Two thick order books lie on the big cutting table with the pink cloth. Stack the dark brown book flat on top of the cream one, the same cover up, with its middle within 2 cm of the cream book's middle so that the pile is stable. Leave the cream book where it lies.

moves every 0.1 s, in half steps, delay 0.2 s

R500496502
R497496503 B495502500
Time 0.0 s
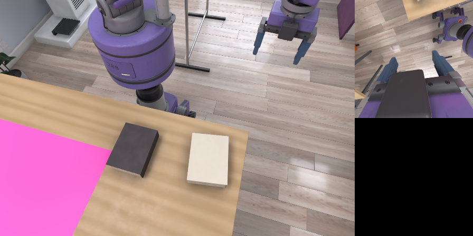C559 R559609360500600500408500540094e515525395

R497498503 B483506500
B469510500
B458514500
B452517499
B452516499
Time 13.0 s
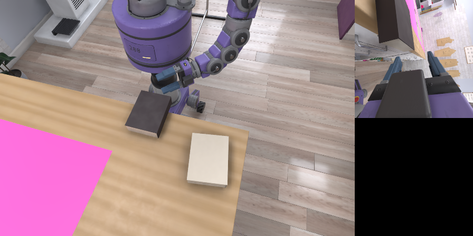C559 R472671388407507464492400501071e549614425

R499512504
hold
hold
hold
hold
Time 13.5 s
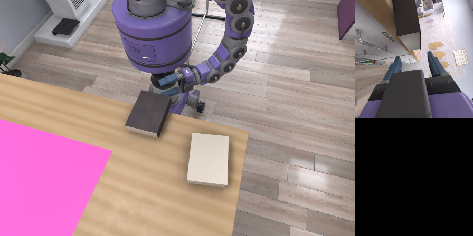C559 R472676388408500462500400500071e547620423

hold
R498496501500500502500
R496496501
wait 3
R495496495
R491496485500500500497
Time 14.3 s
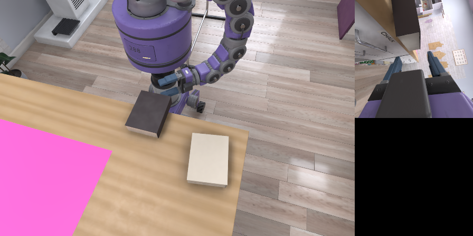C559 R472676388408499462500400500071e547621422

R487496470
R484496457500500498497
R483498453
R484498457500498500496
R489498469
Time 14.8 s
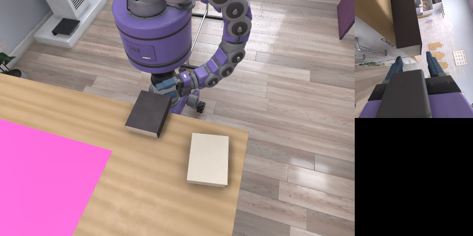C559 R469676380407500462500400500064e542620413

R493498480
R496498491
hold
hold
R501496502500500500460
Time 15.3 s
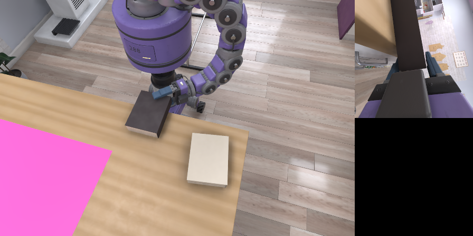C559 R467676373408500461500400500060e539620408

R500498502500500500460
R499498504500500500460
R499496504500500500460
R500496502500500500490
R500496502500500500490
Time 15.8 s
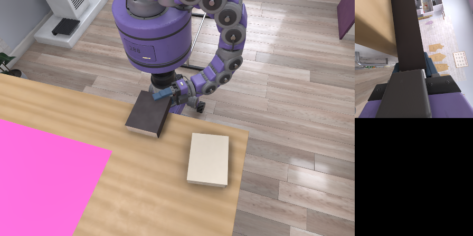C559 R467676373408500461500400500046e540620408

R499496504500500500490
R499486504
R500474502
R500452502
R496436499498500501500
R495428488
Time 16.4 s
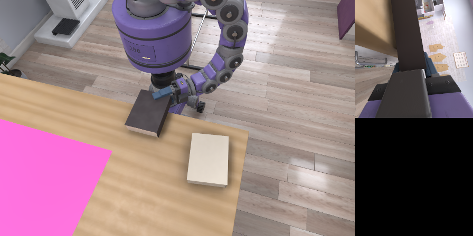C559 R467672373408501461499400498046e541615411

R495432480
R494446484
R494466492
R497482497
hold
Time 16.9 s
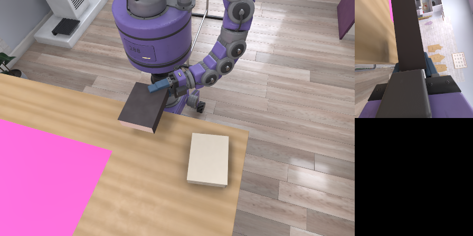C559 R466657369408501461499400499046e542603413

hold
hold
R512496495
R526496486498498501500
R548494473500496502500
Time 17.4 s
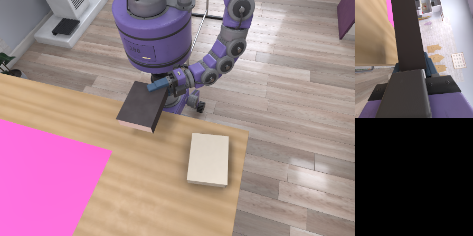C559 R467656368408501461499400499046e542603413

R567492461500494500500e512490474
R582496452502492500500e515490471
R587494449501492502500
R591496446502490500500
R589494446502490499500
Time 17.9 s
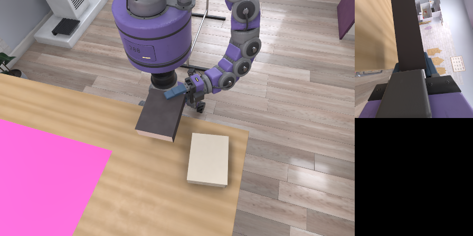C559 R486656356410501457500400497046e546601406

R589492446502490500500
R589494448502490500500e527518474
R584498451502492500500e541520477
R576500459500492500500
R548516473e525538490
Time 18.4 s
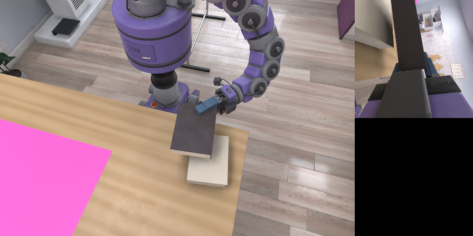C559 R512656341413504451499400494046e552603399

R524530485
R511526498e515538499
R500520500500498500540
R499514506500498500540
R497504503498498501540
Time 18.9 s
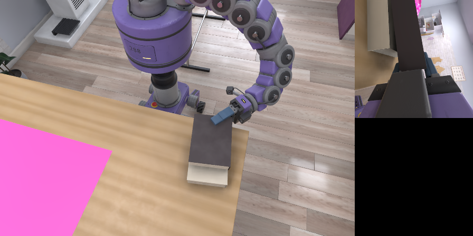C559 R519663337414505448499400493048e556611398

R497500503500500502537
R497498503500500500500
hold
R500496502
hold
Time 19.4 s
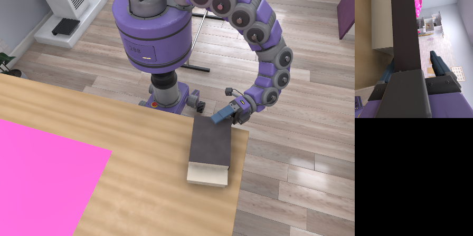C559 R519664337415504448499400494093e556612398

hold
hold
R501496515
R504496528
R508494543
R511492554
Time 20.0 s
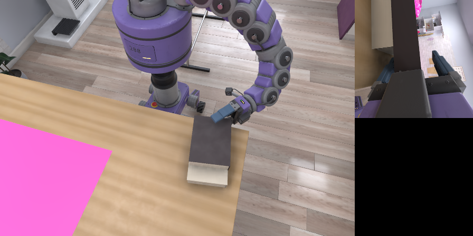C559 R519664338415504448499400494094e557611400

R509482546
R501468529498502500500
R493454513
R489448502498502500500
R489462487
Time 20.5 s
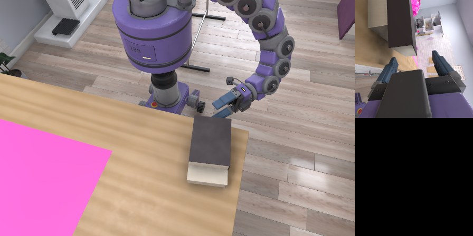C559 R520659348415504448499400494094e559604407

R490480473
R492490467
R494494466
R492496467
R492498467
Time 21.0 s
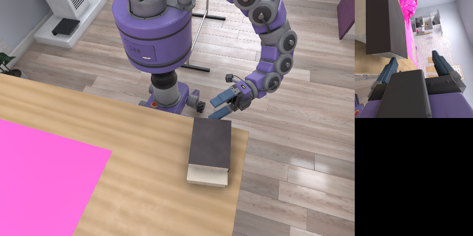C559 R518652342414504448499400495094e557601402

R492498473500498502500
R492496482
R496494499
R502492519
R507486541
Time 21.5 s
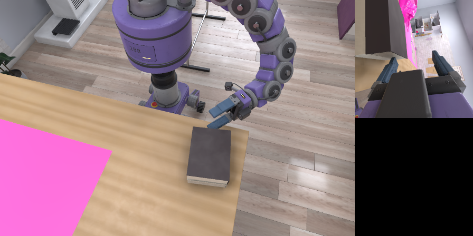C559 R516652334415503448499400495094e554602397

R507476555
R508460562
R510446560
R506442551
R506442536e515452530
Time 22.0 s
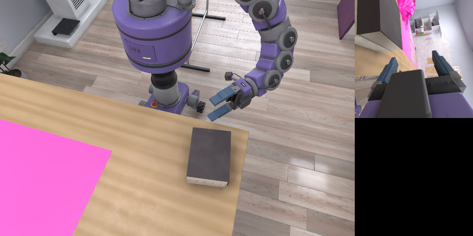C559 R518646346415503447500400495094e558592409

R504456526
R504472517
R500486508
hold
hold
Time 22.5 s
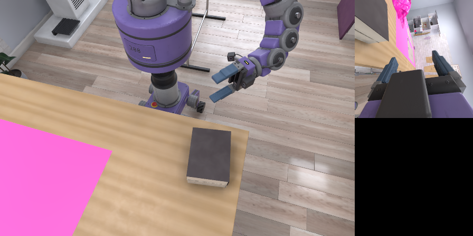C559 R519635354415503448499400495094e560583416

hold
hold
hold
hold
hold
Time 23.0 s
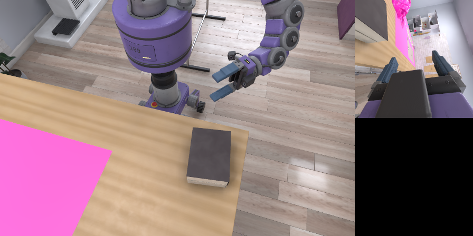C559 R519635354415503448500400495094e560583416

hold
hold
hold
hold
hold
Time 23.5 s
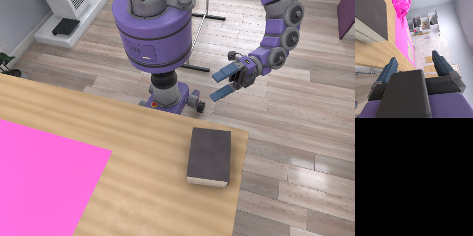C559 R519635354415503448500400495094e560583415

done
